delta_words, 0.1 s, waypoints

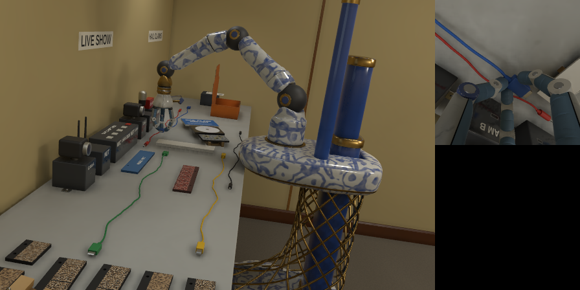R -192 459 1821, 1 100 0, 9 0 -100, 13, tips 0 -8 146, 21 12 147, -10 5 146. Base. Camera 508, 3 27 96, 99 -12 0

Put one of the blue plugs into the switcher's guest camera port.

R right 8 up 37 near 22 tipnear 2 cw 8 close 12t500505497i486493494m514496493 B500500500
